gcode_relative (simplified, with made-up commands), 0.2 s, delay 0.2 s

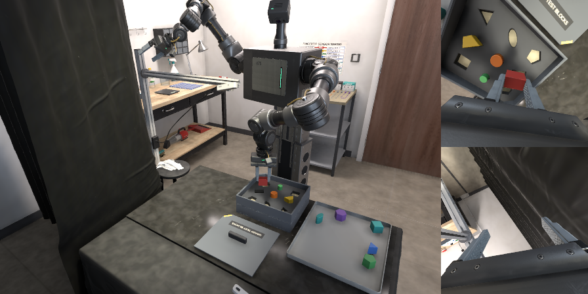R 528 -472 657, 60 -62 -50, 80 44 41, 110. L 385 196 152, 0 0 -100, 64 -77 0, 39. Base. Camera 1201 874 815, -58 -69 -43, -75 66 -4

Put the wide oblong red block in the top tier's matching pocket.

T2 G91 G1 X0.5 Y-1.2 Z-12.4 A0.0 B0.0 C0.0 S29.1
